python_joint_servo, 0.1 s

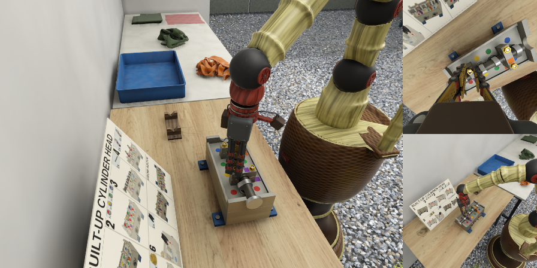R joints -27 7 28 91 0 53 56, 525 248 163, 0 0 -100, -48 -88 0, 20. Torso joints 165. Base. Camera 713 703 659, -16 -76 -63, -98 19 1
arm.servo_j([-0.467, 0.123, 0.493, 1.594, -0.007, 0.926, 0.973])
arm.gripper.move(0.020)
torso.move(0.165)
base.move(0.000, 0.000, 0.000)

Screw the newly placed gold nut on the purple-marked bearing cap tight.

arm.servo_j([-0.466, 0.121, 0.494, 1.596, -0.005, 0.922, 0.474])
